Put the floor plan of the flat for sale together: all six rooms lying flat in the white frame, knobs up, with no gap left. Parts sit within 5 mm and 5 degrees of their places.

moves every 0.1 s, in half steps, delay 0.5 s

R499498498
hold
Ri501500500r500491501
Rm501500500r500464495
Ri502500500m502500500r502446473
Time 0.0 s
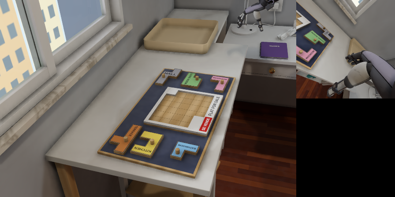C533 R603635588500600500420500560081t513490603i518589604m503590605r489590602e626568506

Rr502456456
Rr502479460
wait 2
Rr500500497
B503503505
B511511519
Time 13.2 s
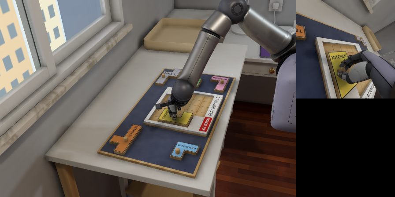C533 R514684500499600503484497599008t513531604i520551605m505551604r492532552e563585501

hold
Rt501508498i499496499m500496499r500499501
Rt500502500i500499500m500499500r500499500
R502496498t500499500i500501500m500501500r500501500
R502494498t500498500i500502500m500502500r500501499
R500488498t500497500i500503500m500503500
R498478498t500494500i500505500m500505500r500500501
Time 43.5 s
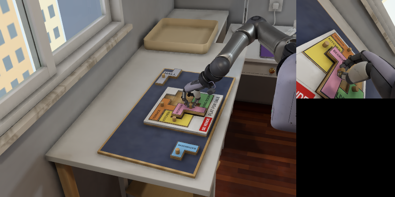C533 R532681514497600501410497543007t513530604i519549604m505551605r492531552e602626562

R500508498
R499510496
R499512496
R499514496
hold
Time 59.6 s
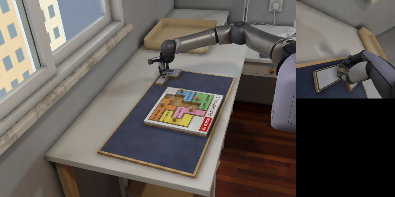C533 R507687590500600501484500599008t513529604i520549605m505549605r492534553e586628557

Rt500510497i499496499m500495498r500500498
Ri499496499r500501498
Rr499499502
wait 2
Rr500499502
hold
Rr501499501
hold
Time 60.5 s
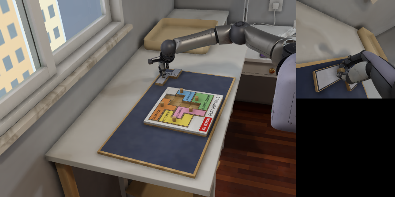C533 R507687590500600501484499599008t513528604i520549605m506549605r492534549e586628557

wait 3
R500484498
R500464498502500498500
R501442496503498495500
R502430486505492493500e511480502
R510438464505476493500e526480512
R518456436507456493500e550482520
R532476399507428493500e578490529
R542488367505406495500
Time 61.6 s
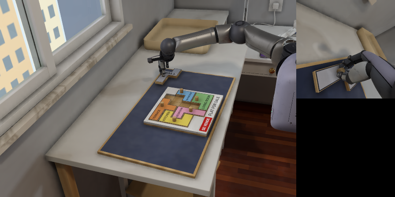C533 R507683590501600501483499599008t513529604i520548605m506549606r492532552e586626557

R551494343504390497500
R554496331502382500500
R555498324500376500500
R554498327498376500500
R552500337498384500500
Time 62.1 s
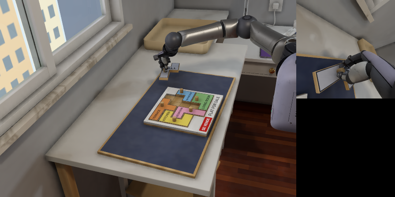C533 R511675577505600506451497587008t513529604i520548605m506549606r492532552e596623561

R545504357498396500500
R534512389498420500500
R523520421498444500500
R513524455500468500500
R507524479
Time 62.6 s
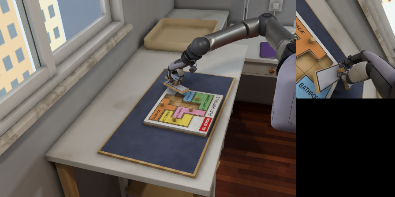C533 R520675547499600509405496531008t513529604i520548605m506549606r492532552e612624564

hold
hold
hold
hold
R500506498502506502500
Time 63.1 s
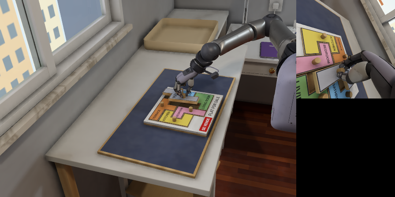C533 R526679528495600507401496484008t513529604i520548605m506549606r492532552e617625564

R502512498505510505500
R502510498505510505500
hold
R500500498
hold
hold
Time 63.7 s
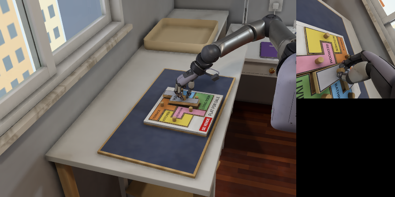C533 R526680528495600508401496485008t513529604i520548605m506549606r492532552e616626564

hold
R500500498
R502500498
R502504498
R502508498
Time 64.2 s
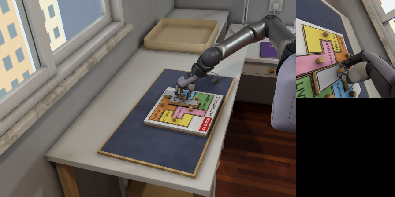C533 R526681528493599510401494488008t513529604i520548605m506549606r492532552e616626564

R500512498
R500512498
R500512498
R500512498
R500510498
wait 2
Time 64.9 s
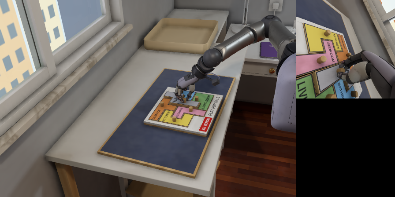C533 R526683528493599510401494488008t513529604i520548605m506549606r492532552e616627564

hold
hold
hold
R500502498
hold
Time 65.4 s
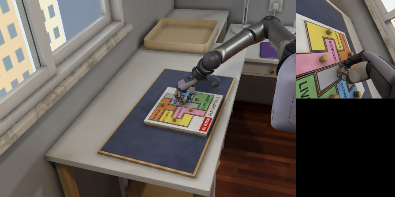C533 R526685528493599510401494488008t513529604i520548605m506549606r492532552e616627564

hold
R500500500t500508498i499497499m500496498r500499501
Rt500503499i500499499m500498499
R500498500t500499500i500501500m500501500r500501500
R500496498t500498500i500502500m500502500r500501499
R498486498t500497500i500503500m500503500e504502501
R498474498498500498500t500496500i500504500m500504500e502502500
R498454498493498495500t500489500i500511500m500511500r500501502
R502434500491498493500t500482500i500518500m500518499
R510416509488498492500t500485500i500516500r500501503
R521408519488500492500m499509500
R545408537490500491500
R566414556491500493500r500501501
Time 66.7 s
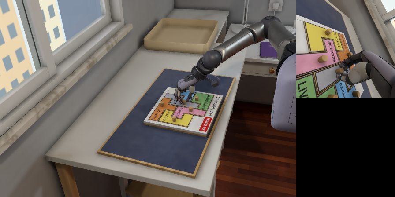C533 R526683528493599510401495488015t512525604i520552605m506553606r492532552e616627564

R582430567
R585446571
R571468557
R551484540
R528494522
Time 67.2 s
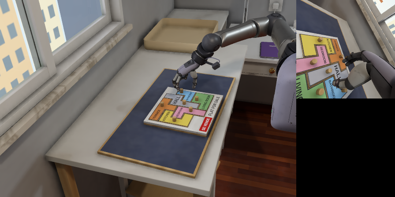C533 R529668531499600502401499488049t512508605i520570605m505570605r492533555e621625564

hold
hold
R500500500
hold
hold
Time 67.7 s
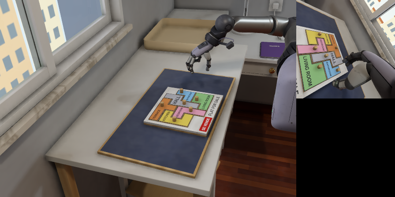C533 R544658543500600499401500488050t512508604i520570605m505570606r492534556e639629561

hold
hold
hold
hold
hold
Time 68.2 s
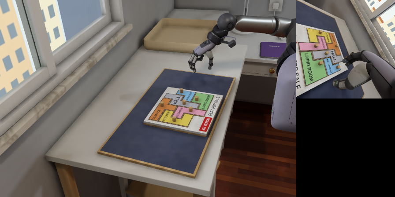C533 R546658545500600500401500488050t512508604i520570605m505570606r492534556e640630560

hold
hold
hold
hold
hold
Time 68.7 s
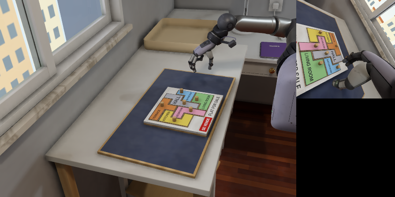C533 R546658545500600500401500488050t512508604i520570605m505570606r492534556e640630560

done
